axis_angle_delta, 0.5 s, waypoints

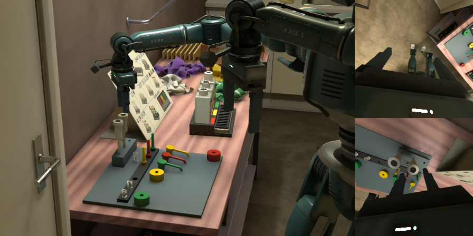R 506 -521 196, 0 0 -100, 3 -100 0, 46. L 437 202 438, 0 0 -100, 0 -100 0, 110. Base. Camera 909 1178 884, -30 -87 -39, -95 33 0

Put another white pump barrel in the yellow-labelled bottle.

right position: 0.2 0.2 -2.6; rotation: 0.13 0.57 0.81 0.3
left position: 0.0 0.0 0.0
base: 0.0 0.0 0.0
